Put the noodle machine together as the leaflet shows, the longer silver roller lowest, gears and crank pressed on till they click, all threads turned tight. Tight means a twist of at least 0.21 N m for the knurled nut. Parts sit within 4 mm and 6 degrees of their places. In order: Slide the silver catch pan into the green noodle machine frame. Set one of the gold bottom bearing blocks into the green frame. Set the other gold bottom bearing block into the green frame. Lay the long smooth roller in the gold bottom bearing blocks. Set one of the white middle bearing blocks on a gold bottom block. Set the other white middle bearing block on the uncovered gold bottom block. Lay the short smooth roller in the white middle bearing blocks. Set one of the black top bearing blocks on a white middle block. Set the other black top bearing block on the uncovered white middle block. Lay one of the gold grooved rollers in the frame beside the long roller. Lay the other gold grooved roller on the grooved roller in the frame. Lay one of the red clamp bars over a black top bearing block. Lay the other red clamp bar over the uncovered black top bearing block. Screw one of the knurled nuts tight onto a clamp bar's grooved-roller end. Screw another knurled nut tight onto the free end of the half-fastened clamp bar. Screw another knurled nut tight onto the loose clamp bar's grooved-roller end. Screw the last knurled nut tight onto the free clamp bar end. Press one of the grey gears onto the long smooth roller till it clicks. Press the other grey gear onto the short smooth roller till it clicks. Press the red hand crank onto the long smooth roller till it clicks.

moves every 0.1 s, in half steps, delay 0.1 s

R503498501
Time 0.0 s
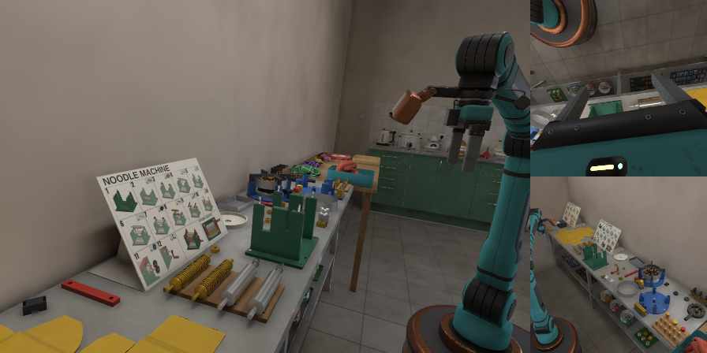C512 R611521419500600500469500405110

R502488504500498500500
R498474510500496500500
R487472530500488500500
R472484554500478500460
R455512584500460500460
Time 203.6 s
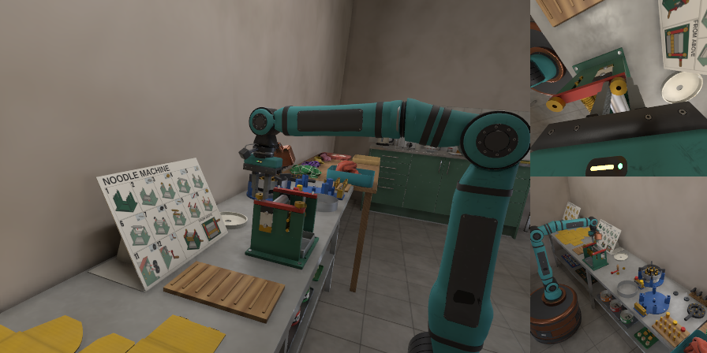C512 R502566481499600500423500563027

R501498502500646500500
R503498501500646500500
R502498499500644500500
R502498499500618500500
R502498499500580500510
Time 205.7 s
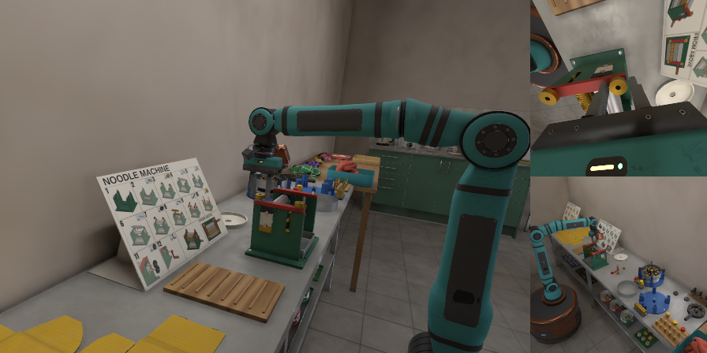C512 R502566481500600499401500513037

R502498499501354502500
R502496499501354502500
R501498497501354502500
R501498497500356500500
R504498498500356500500
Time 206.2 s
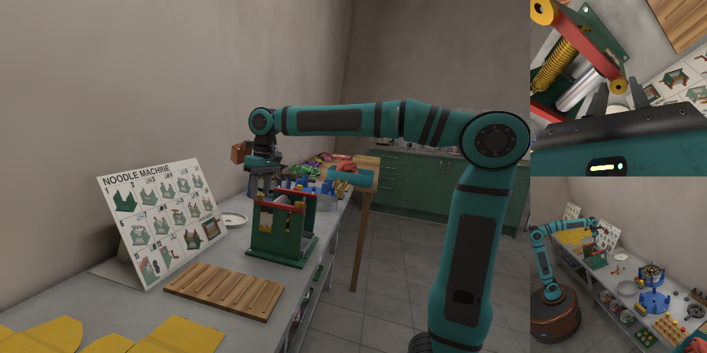C512 R502566481500600499439499421037

R502498499500356500500
R502496499501354502500
R502498499498354501500
R502498499498354501500
R502498499500356500500
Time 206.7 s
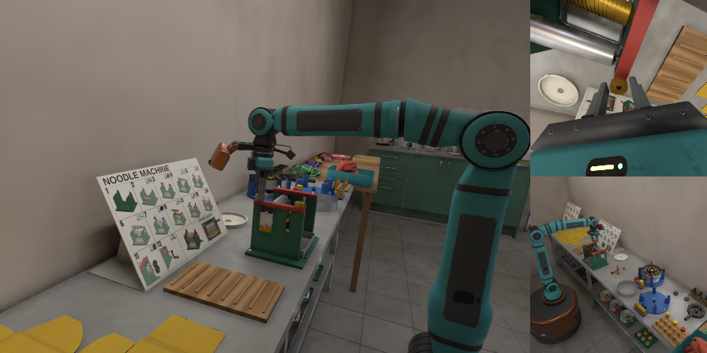C512 R502566481500600500537500407037

R502498499500356500500
R502496499500356500500
R502498499500354500500
R502498499500354500500
R502498499500354500500
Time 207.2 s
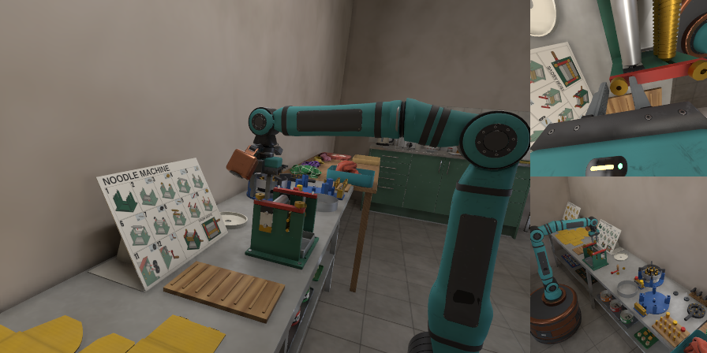C512 R502566481500600500599500485037

R502498499500356500500
R502498499500384500500
R502498499499422498483
R502498499499458498500
hold
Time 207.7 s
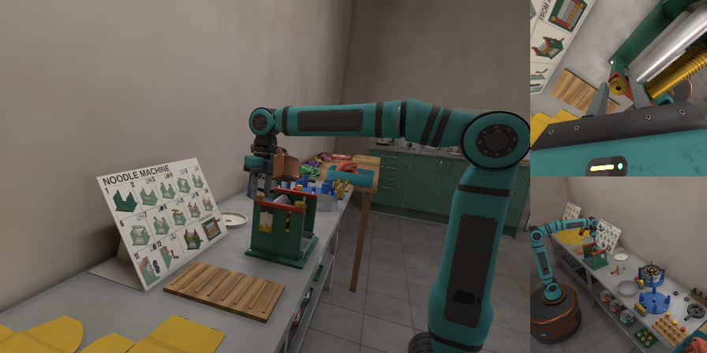C512 R502566481500600500577500564028

R502498499
hold
R502498499502500499492
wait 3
R502498499500546500500
R502498499500594500500
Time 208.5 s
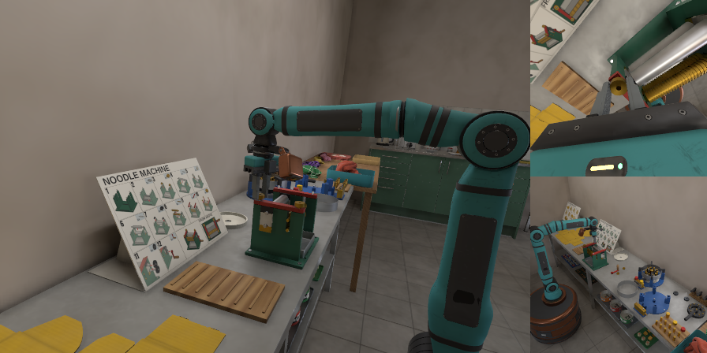C512 R502566481500600500575500567027

R502498499500630500500
R502498499500640500500
R502498499500644500500
R502498499500644500500
R502498499500646500500
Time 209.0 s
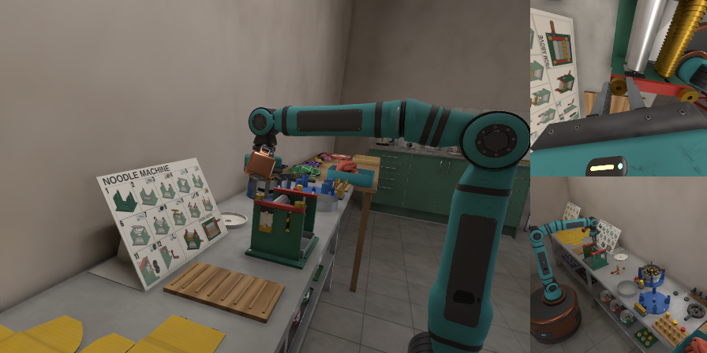C512 R502566481500600500598500482027

R502498499500644500500
R502498499500646500500
R500498500500646500500
R500498500500646500500
R500498500500644500500
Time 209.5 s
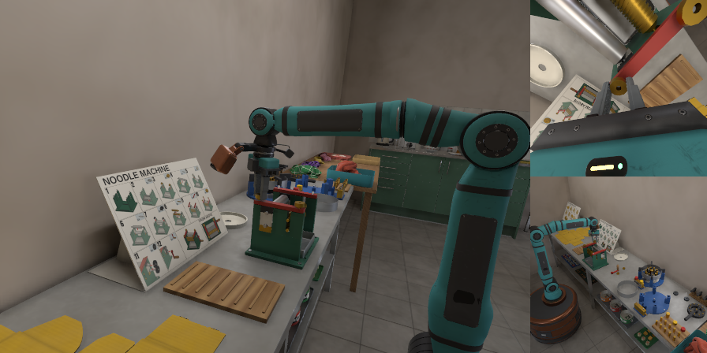C512 R502566481500600500534500406027

R500498500500644500500
R500498500500644500500
R500498500500646500500
R500498500500646500500
R500498500500646500500
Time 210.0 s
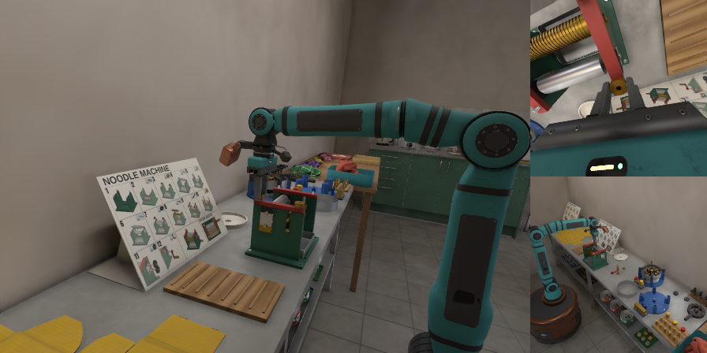C512 R502566481500600500436500423027

R500498500500644500500
R500498500500644500500
R500498500500646500500
R501498502500646500500
R501498502500646500500
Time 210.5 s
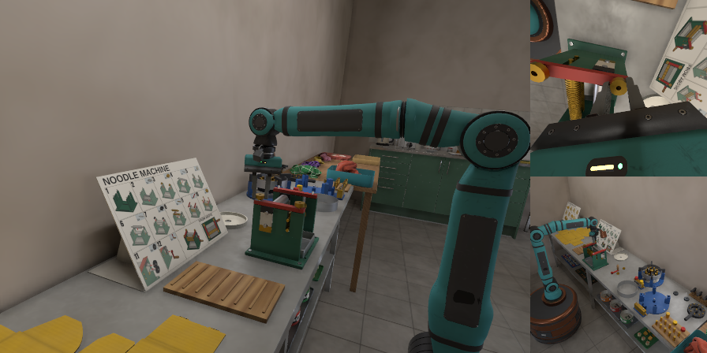C512 R502566481500600500401500516027

R501498502500644500500
R501498502500644500500
R501498502500644500500
R503498501500646500500
R503498501500644500500
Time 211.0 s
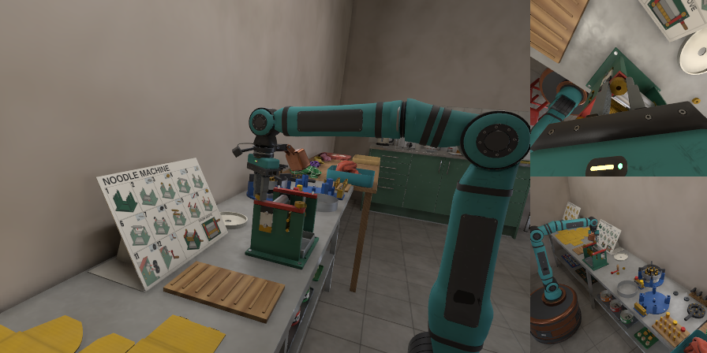C512 R502566481499600500464500593027

R503498501500618500500
R502498499500580500510
R502498499500542500500
hold
hold
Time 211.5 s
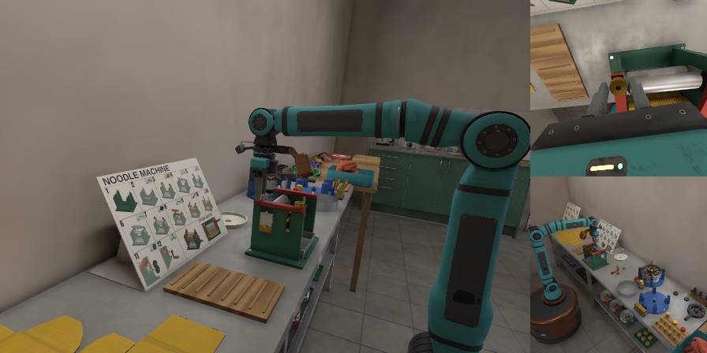C512 R502566481500600501530500596037

hold
hold
R502498499500454500500
R502498499500408500500
R502498499500372500500
